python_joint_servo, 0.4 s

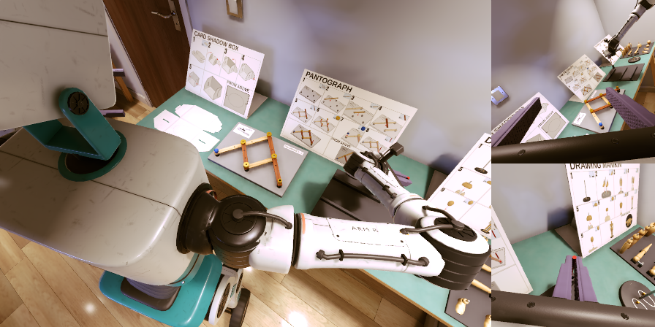R joints 84 80 -116 101 22 -70 -68, 466 -643 151, 39 -72 -57, -88 -48 2, 6. L joints -20 43 47 131 -58 73 -62, 355 250 393, 49 -85 -19, -85 -42 -32, 128. Torso joints 394. Base. Camera -57 -305 835, 52 22 -82, 32 -95 -4
right.servo_j([1.472, 1.390, -2.017, 1.768, 0.379, -1.225, -1.180])
right.gripper.move(0.006)
left.servo_j([-0.344, 0.746, 0.825, 2.279, -1.018, 1.276, -1.081])
left.gripper.move(0.128)
torso.move(0.394)
base.move(0.000, 0.000, 0.000)

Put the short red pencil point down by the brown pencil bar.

right.servo_j([1.469, 1.326, -2.059, 2.025, 0.330, -1.458, -1.046])
right.gripper.move(0.000)
left.servo_j([-0.346, 0.743, 0.822, 2.278, -1.021, 1.277, -1.086])
torso.move(0.396)
